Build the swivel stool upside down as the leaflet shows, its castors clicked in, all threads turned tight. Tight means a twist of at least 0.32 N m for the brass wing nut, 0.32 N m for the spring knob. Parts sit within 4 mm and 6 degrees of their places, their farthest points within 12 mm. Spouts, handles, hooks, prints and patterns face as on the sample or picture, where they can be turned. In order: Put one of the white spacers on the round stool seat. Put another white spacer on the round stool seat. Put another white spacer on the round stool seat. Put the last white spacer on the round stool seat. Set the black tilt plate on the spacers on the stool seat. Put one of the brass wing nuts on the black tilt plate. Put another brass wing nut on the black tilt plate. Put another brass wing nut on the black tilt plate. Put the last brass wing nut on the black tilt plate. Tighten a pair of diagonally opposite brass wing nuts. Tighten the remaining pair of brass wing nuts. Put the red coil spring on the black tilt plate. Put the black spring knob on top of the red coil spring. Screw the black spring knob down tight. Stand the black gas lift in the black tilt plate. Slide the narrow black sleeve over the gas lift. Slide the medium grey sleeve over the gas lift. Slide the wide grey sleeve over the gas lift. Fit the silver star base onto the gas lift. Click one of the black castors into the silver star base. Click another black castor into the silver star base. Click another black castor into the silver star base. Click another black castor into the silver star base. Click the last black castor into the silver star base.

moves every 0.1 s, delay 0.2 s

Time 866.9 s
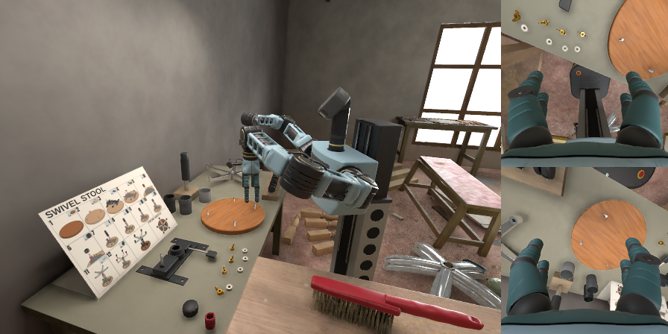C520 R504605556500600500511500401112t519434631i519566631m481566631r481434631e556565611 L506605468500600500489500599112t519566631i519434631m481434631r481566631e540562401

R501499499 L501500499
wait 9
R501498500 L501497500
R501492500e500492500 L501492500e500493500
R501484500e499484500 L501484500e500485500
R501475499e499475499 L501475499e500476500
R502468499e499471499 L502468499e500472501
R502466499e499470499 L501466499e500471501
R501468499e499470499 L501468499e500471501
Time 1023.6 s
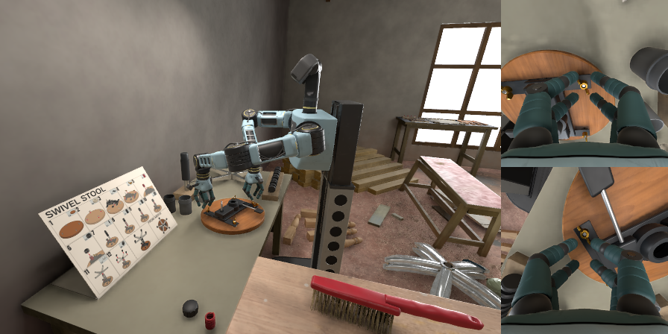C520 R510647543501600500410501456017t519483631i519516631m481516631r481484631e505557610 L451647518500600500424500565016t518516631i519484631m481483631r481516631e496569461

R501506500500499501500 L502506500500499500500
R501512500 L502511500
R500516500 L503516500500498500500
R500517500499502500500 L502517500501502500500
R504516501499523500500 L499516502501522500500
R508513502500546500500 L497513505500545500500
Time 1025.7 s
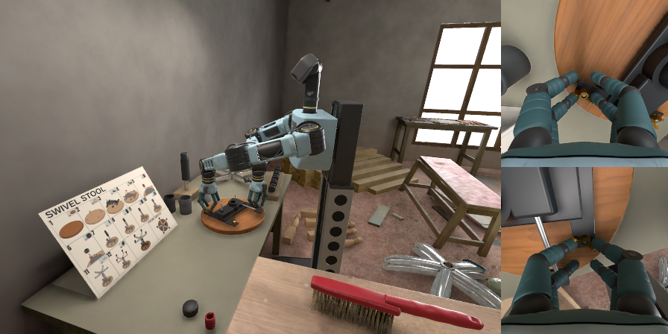C520 R516655535501600500570499571018t519483631i519517631m481516631r481484631e512584610 L455655526500600500597500474016t518516631i519484631m481483632r481517631e496572468

R506487511500427501500 L490487499500427500500
R504488513500421500500 L489488496500421500500
R501490513500419500500t500499500 L490490493500419500500m500499500
R498494512500419500500 L492494491500419500500
R496497511500419500500 L494496489500419500500
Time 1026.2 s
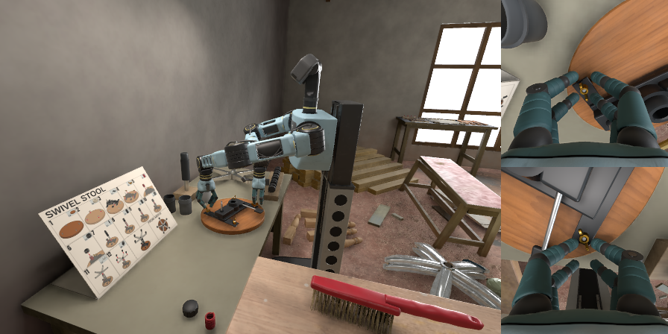C520 R517651538500600500503500600017t519484631i519517631m481516631r481484631e510578612 L452651526500600500588500547016t518516631i519484631m481484631r481516631e495570468

R493498510501419500500 L496498488500419500500
R491499508501419500500 L499499488500418501500
R489499506500418500500 L502499487500418500500
R489500503500418499500 L505500487500418500500
R488500500500418500500e495479492 L507500489500419500500
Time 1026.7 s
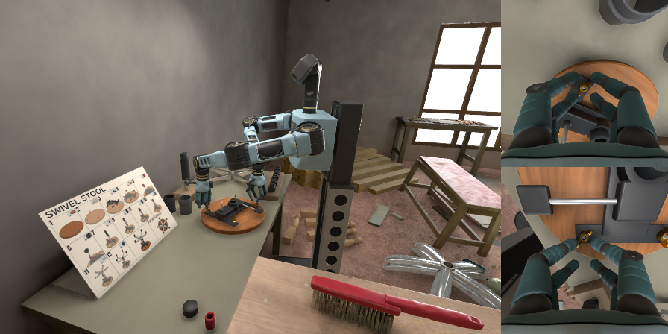C520 R514650543500600500412500547018t519483631i519517631m481516631r481484631e507568613 L450650522500600500496500600016t518516631i519484631m481484631r481516631e496570466

R488502497500419500500 L509502490499419500500
R489507495500419500500 L511507493499419500500
R491511494500427500500 L512511495500427500500
R497514498500468500500 L505513499500468500500
R503512502500516500500 L498512501500516500500
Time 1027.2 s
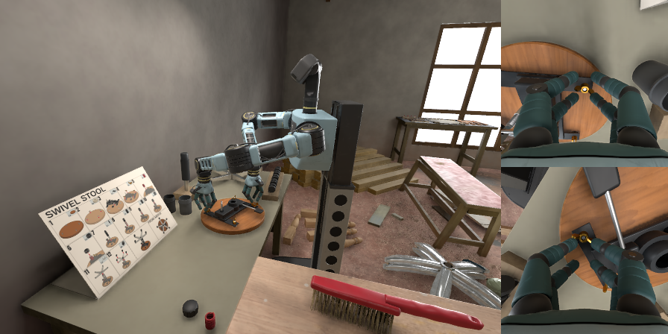C520 R510651542500600500419500441018t519483631i519517631m481516631r481484631e505561610 L452651517500600500409500541016t518516631i519484631m481484631r481516631e497570460

R508509506500554500500 L493509504500554500500
R511505506500572500500 L492505507500572500500
R513502504500579501500i500500501 L493502509500579500500
R514500501500581501500 L494500511500581500500
R514500498500582500500 L497499512500582500500
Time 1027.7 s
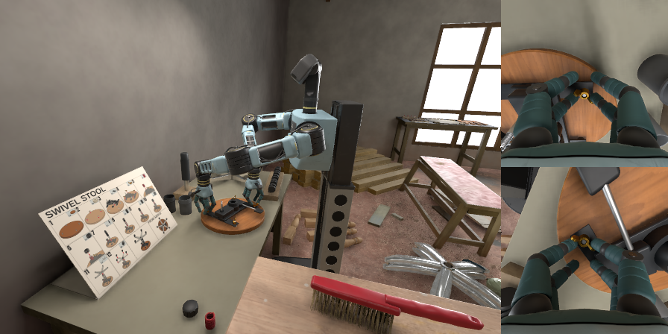C520 R511655543500600500404500471018t519483631i519517631m481516631r481484631e506564610 L451655518500600500427500568016t518516631i519484631m481483631r481517631e497573462

R513500496500582500500t500501500 L499499513500582501500
R511500493500581500500i500499500 L502499513500582501500
R509500491501581500500 L505499512500582501500
R507500489501582500500t500502500 L507499511500581500500m500501500
R505500488500582500500 L509499509500581500500
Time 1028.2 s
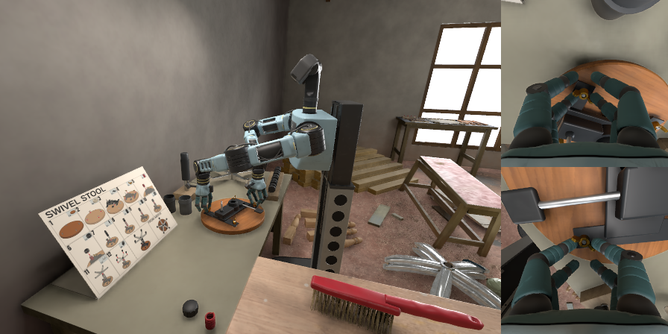C520 R516655542500600500432500573019t518483631i519517632m481516631r481484631e508573613 L450655523500600500529500596016t518516631i519484631m481482631r481517631e496573468

R502500487500582501500i500498499e508523495 L511499507500581500500
R499500487500582501500 L513499505500582500500m500502500
R496500488500582500500 L513499502500582499500
R495499490500573500500 L512499500500574499500
R498496496500532500500 L506496500500532499500
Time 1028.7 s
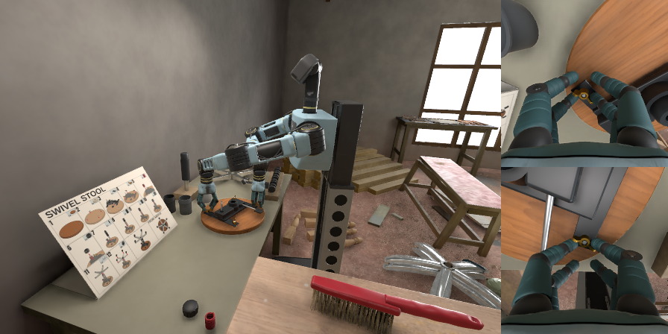C520 R517655537500600500536500593017t518484631i519517631m481516631r481484631e512583611 L454655526500600500599500516016t518516631i519484631m481483631r481517631e496572469

R502493503500484500500 L498493501500484500500e499495502
R505489508500446500500 L493489501500445500500
R506488511500427500500t501500500 L490487499500427500500m500502499
R504488512500421500500t500499500i500501500 L489488496500421500500m500500499
R501491513500419500500i500501500 L490490493500419500500m500499500
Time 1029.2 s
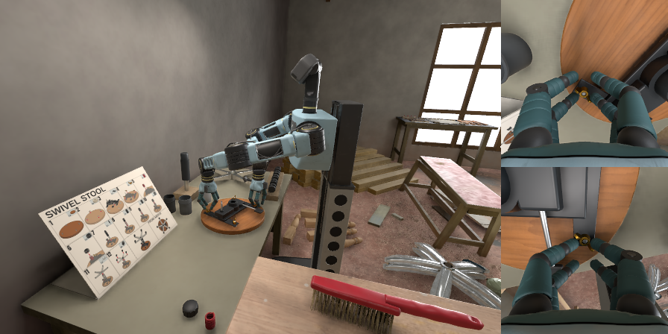C520 R516653536500600500545500589016t518484631i519516631m481516631r481484631e512585611 L454653526500600500600500506016t518516631i519484631m481484631r481517631e496571468

R498494513500419500500 L492494491500419500500
R496496512500419500500 L493496489500419501500
R493498510500419500500 L496498488500419501500
R491499508500419500500 L499499488500419500500
R489499505500418500500 L502499488500418500500
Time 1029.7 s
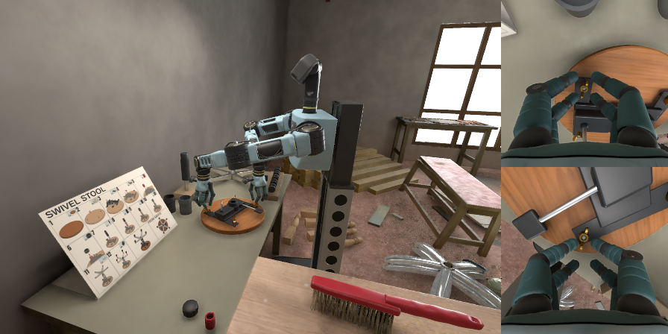C520 R516650541500600500440500580017t518483631i519517631m481516631r481484631e509574614 L450650524500600500540500592016t518516631i519484631m481483631r481517631e495570467

R488500503500418500500 L504499488500418500500
R488500500500418500500 L507500489499418500500e502498489
R488502498500419500500 L509502490499419500500e502499490
R490507495500419500500 L512507493500419500500e501502493
R491511493500423500500 L512511495500423500500
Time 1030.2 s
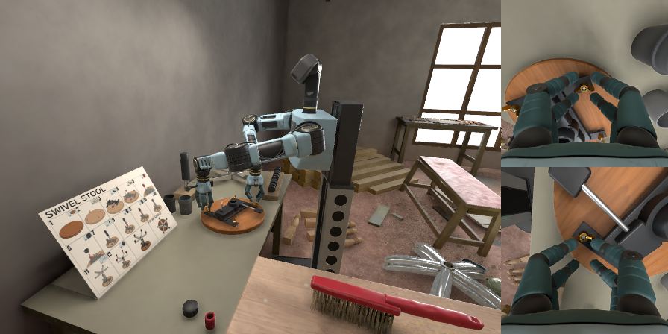C520 R511650543500600500402500481017t518483631i519517631m481516631r481484631e507566613 L451650519500600500435500576016t518516631i519484631m481483631r481517631e496570462

R494510494500443500500 L510510497500443500500
R497506496500467500500 L506506498500467500500
R499502499
hold
hold
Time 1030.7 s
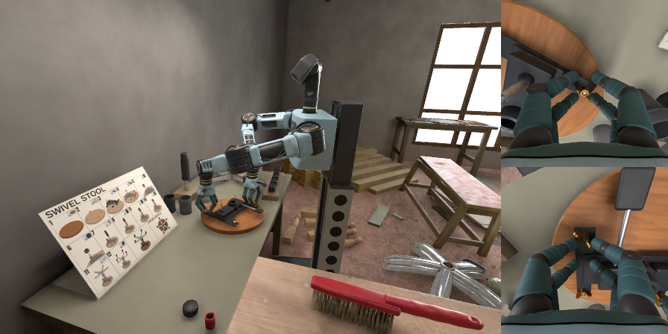C520 R508653541500600500446500416017t518483631i519517631m481515631r481484631e505562608 L454653517499600500400499505016t518516631i519484631m481483631r481516631e497571460

Rm500503500
Rm500503501
R502502502500513500500m500504501 L499501501500513500500
R505505505500537500500 L495504502500537500500
R508507507500560500500m500504501 L492506503500560500500
R511505507500573500500 L490505506500574500500
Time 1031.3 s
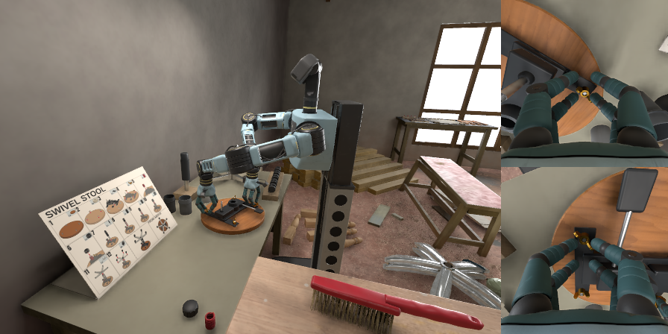C520 R508653541500600500446500416017t518483631i519517631m481515630r481484631e505562608 L454653517500600500400500505016t518516631i519484631m481483631r481516631e497571460

R512503505500579500500m500500501 L491503508500579500500
R514501503500581500500m500499500 L493501510500581500500
R514501500500582500500 L496500512500581500500
R513500497500582500500i500499500e507521505 L498499512500582501500m500501500
R512500494501582500500 L501499513500582501500
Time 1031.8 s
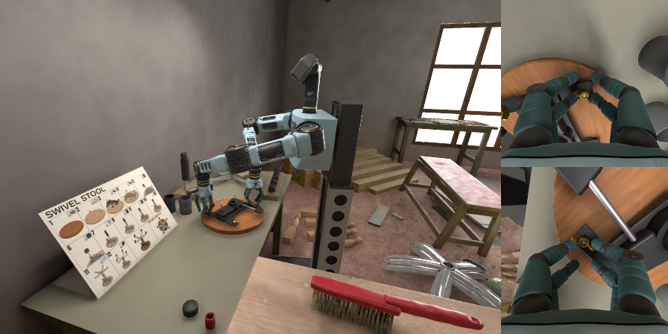C520 R512655543500600500400500492018t518483631i519517631m481518632r481484631e507569613 L450655519500600500444500583016t518516631i519484631m481483631r481517631e496572465

R511500491501581500500t501501500 L503499512501582501500
R509500489500581500500 L506499512500582500500
R506500488500581501500 L508499510500581500500
R503500488500582501500i500498500 L510499508500581500500
R500500487500582500500 L512499506500581500500m500502499
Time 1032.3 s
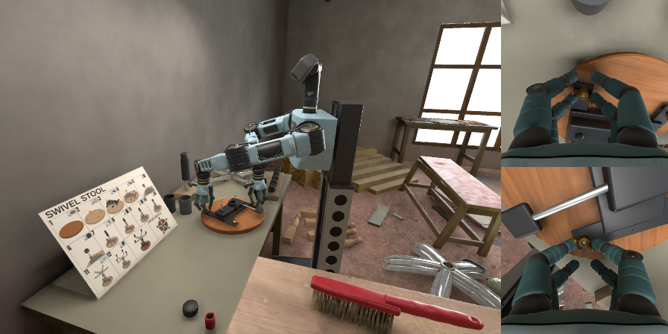C520 R516655541501600500449500586018t519483631i519517631m481517631r481484631e510578613 L450655524500600500550500587016t518516631i519484631m481483632r481517631e496572469

R497500488500582500500 L513499503500582500500
R495500489500582500500 L514499501500582500500
R496498493501555500500 L510497500500555499500
R500495499500507500500t500501499 L502494501500507499500
R504491505500462501500 L495490501500462499500
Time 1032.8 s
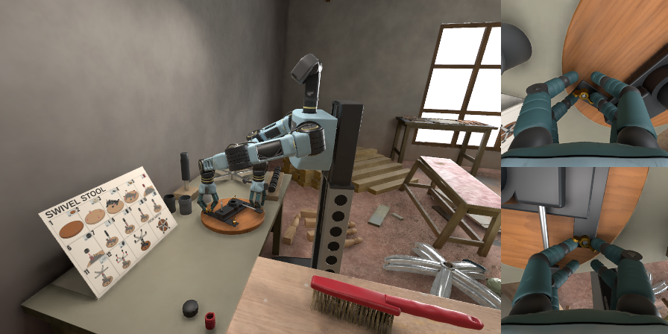C520 R516655536500600500556500583018t519483631i519517631m481517631r481484631e515589611 L455655526499600500600501493016t518516631i519484631m481483631r481517631e496571468

R506487510500434501500 L490488500500435500500
R505487512500423500500 L489487498500424500500
R503489513500420500500t500499501i500501500 L489489494500420500500m500499500e498495502
R500492513500419499500i500501500 L491492492500419500500m500499500
R497495513500419500500 L492495490500418501500
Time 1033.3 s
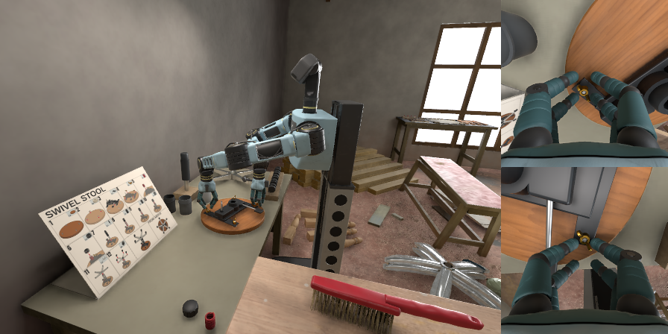C520 R517652537500600500524500597015t519484630i519516631m481517631r481484631e513585612 L453652526501600500596500527016t518516631i519484631m481484631r481517631e496571468

R494497511500419500500 L495497489499418501500
R492499509500419500500 L498498488499419500500
R490500507500419500500 L501499487500419500500
R489500504500419500500 L503500487500419500500
R488500502500419500500 L506500488500418500500
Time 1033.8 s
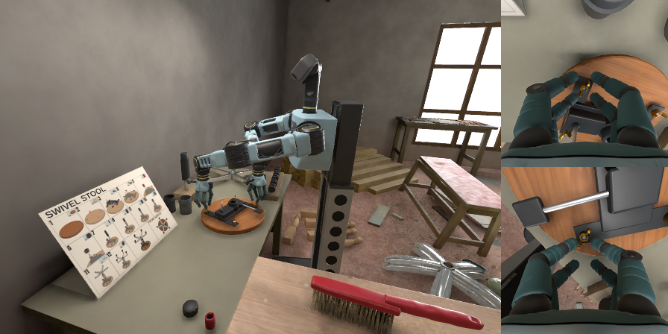C520 R515650542500600500424500565017t519483631i519517631m481517631r481484631e509574615 L450650523500600500518500598016t518516631i519484631m481483631r481517631e495569467

R488501499500418500500 L508501490500418500500
R489504496500418500500 L511504492500418500500
R490509493500418500500 L512509494499419500500
R493513495500445500500 L509513496
R499513500500493500500 L502514499500493500500
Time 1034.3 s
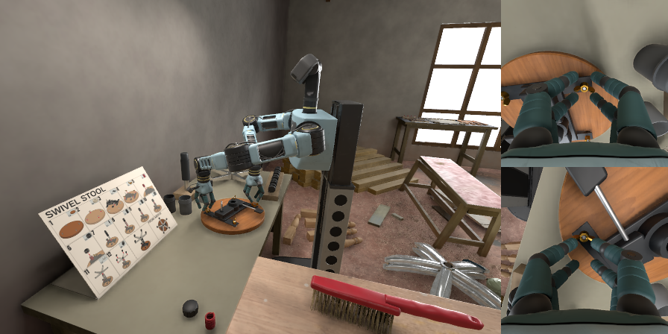C520 R511650543500600500408500460018t519483631i519517631m481517631r481484631e507566613 L452650518500600500420500559016t518516631i519484631m481483631r481517631e496570461

R506511505500538500500 L495511502500538500500
R510506506500566500500 L492506506500566500500
R513503505500577501500 L492502509500577500500
R514501503500580500500 L493500510500580500500
R514501500500581500500 L495500512500581500500
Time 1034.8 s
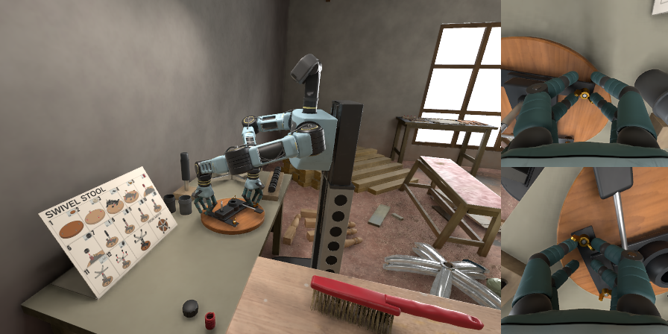C520 R510655542500600500413500451018t519483631i519517631m481517631r481484631e507568612 L452655518500600500414500551016t518516631i519484631m481483631r481517631e497572462

R513500497500581500500t500501499 L498500512500582500500
R512500494501582500500i500499499e507522500 L501499513501582501500
R511500491501582500500 L504499513501582501500
R508500489500582500500 L506499512501582500500
R506500488500582501500 L508499510500582500500
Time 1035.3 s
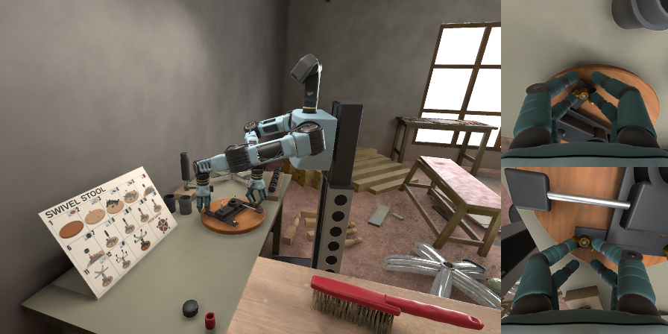C520 R515655542500600500417500556019t519483631i519517631m481517631r481484631e510577615 L450655522501600500507500600016t518516631i519484631m481483631r481517631e496573468

R503500488500581501500i500498500 L510499508500582500500m500501501e499496504
R500500487500581500500t500501500 L512499506500581500500e499495501
R497499488500581500500 L513499503500581500500m500502500
R495500489500582500500 L513500501500581500500
R496498493501555500500 L509498500500555500500
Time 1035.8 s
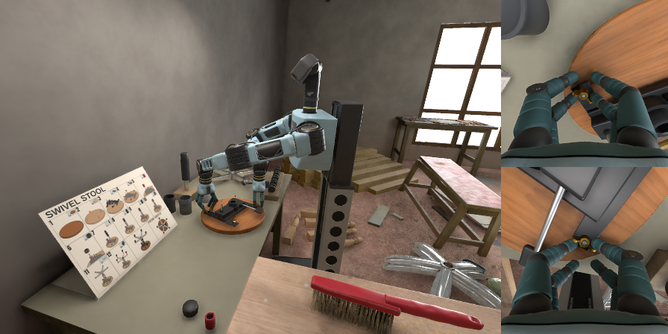C520 R517655538500600500514500599018t518483631i519517631m481517631r481484631e514587613 L453655526500600500593500537016t518516631i519484631m481482632r481517631e496572469

R501495499500508500500 L502494501500508500500
R505491505500462501500 L495490501500463500500
R506487510500435501500 L491487500500434500500m500502499
R505487512500423500500 L490488497500423500500
R502489513500420500500i500501500 L489489495500420500500m500500499
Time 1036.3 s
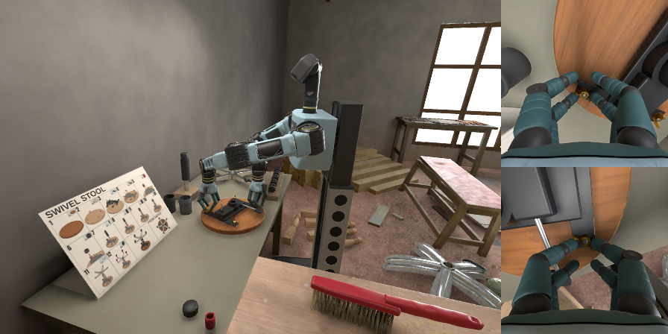C520 R516654535500600500561500579017t518484631i519517631m481517631r481484631e516591611 L455654526500600500599500486016t518516631i519484631m481483631r481517631e496570468

R499493513500419499500i500501500 L491492492500419500500m500499500
R497495512500419500500 L492495490500419500500
R494497511500419500500 L495497489500418500500
R492499509500419500500 L498499488500418501500e500498493
R490499507500419500500 L501499487500419501500
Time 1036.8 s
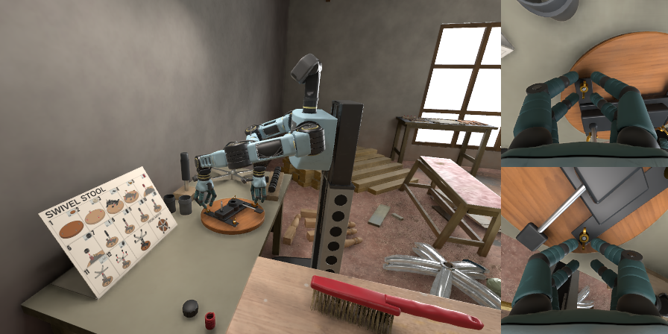C520 R517650540500600500459500591017t518484631i519517631m481517631r481484631e511580615 L451650524500600500559500581016t518516631i519484631m481484631r481517631e495570468

R489500505500419500500 L503499487500419501500
R488500502500418500500 L506500488500419500500
R488501499500418500500t500499500 L508501490500418500500
R489504496500418500500 L511504492500418499500
R490509493500419500500 L512509494500418500500
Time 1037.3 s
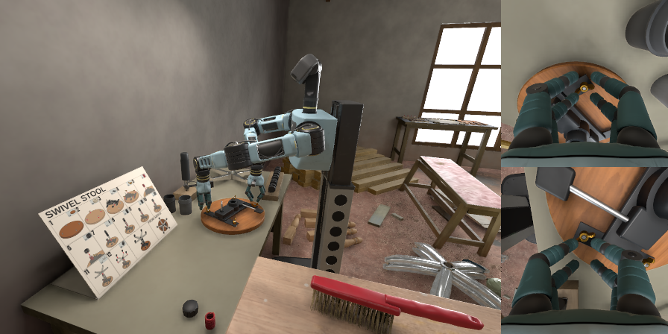C520 R512650543500600500400500504017t518484631i519517631m481517631r481484631e508570615 L450650520500600500454499589016t518516631i519484631m481484631r481516631e496569463

R494513495500445500500 L509513496500445500500
R499514500500493500500 L502514499500493500500
R505511504500538500500 L495511502500538500500
R510506506500565500500 L492506506500566500500
R513503505500577500500t500501500 L492503508500577500500
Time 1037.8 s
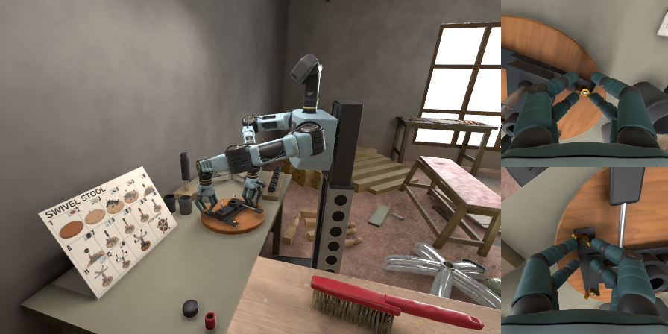C520 R509654541500600500432500426018t518483631i519517631m481517631r481484631e506567611 L453654517500600500402500522016t518516631i519484631m481484631r481517631e497571460

R514502503500580500500 L493501510500580500500
R514501500500582500500i500499500 L495500512500581500500
R513500497501582500500t501501500 L498499513500582501500
R512500494501582500500 L501499513500582501500
R511500492501582500500 L504499513500582501500
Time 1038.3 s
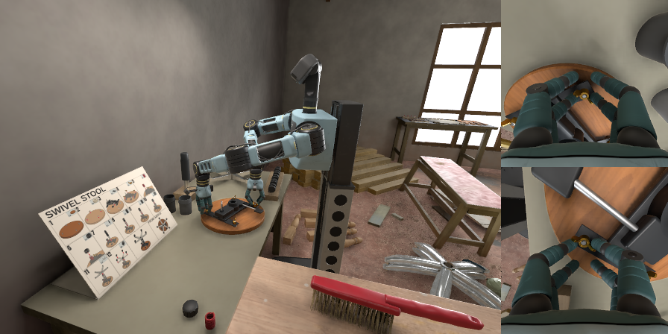C520 R513655543500600500401500515019t518483631i519517631m481517631r481484631e509574615 L450656520501600500463500593016t518516631i519484631m481483631r481517631e496572466

R509500490500581501500t501502500 L506499511500582500500
R506500488500581501500 L508499510500582500500m500501500
R503500487500581501500 L510499508500582500500
R500500487500582500500t500501500 L512499506500581500500e499494500
R497500488500582500500i500498500 L513499503500581500500m500502500
